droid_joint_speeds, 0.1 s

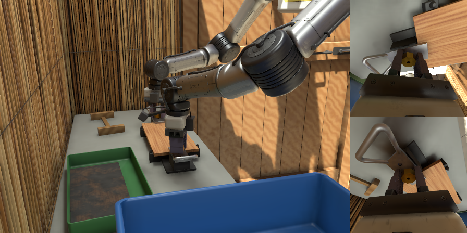R joints 14 37 -29 87 39 -84 -40, 448 -349 885, 0 0 -100, -88 48 0, 29. L joints 49 10 -89 75 52 -75 43, 450 -14 886, 0 0 -100, -45 -89 0, 29. Torso joints 552. Base. Camera 657 845 1265, -21 -93 -31, -97 23 -2

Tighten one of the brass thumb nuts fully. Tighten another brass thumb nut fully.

[-0.15, -0.30, 0.47, -0.01, -0.31, -0.21, 1.68, 1.00, 0.19, 0.02, -0.29, 0.01, 0.26, 0.24, -1.97, 1.00, 0.000, 0.000, 0.000, 0.00]
